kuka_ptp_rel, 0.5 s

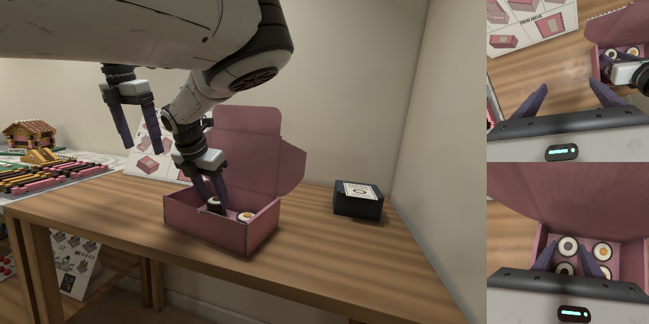R joints 96 6 -113 69 76 -60 73, 639 -17 42, 47 -1 -88, -2 -100 0, 57. L joints 118 32 -113 92 100 -74 58, 554 161 180, 27 1 -96, 2 -100 0, 108. Torso joints 372. Base. Camera 158 -382 301, 84 49 -24, 52 -86 4

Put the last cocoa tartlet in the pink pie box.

R: PTP_REL {A1 -2.01, A2 -0.69, A3 -0.85, A4 -1.59, A5 -0.84, A6 1.88, A7 -0.14}
R: GRIP(71.7)
L: PTP_REL {A1 -0.06, A2 0.01, A3 -0.01, A4 -0.07, A5 -0.01, A6 0.03, A7 -0.07}
